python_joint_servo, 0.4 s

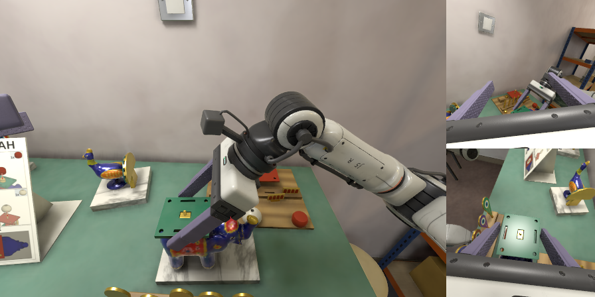R joints 64 37 -49 125 -96 81 3, 392 -3 157, 15 63 -76, 97 -24 0, 94. L joints 36 34 21 139 -84 81 26, 379 143 380, 51 -86 -7, -78 -49 38, 128. Torso joints 216. Base. Camera 156 -22 463, 80 -21 -56, -25 -97 0
right.servo_j([1.117, 0.643, -0.857, 2.187, -1.683, 1.412, 0.051])
right.gripper.move(0.094)
left.servo_j([0.621, 0.591, 0.365, 2.420, -1.465, 1.415, 0.447])
left.gripper.move(0.128)
torso.move(0.216)
base.move(0.000, 0.000, 0.000)

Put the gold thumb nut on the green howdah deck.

right.servo_j([1.123, 0.646, -0.849, 2.188, -1.673, 1.415, 0.053])
right.gripper.move(0.099)
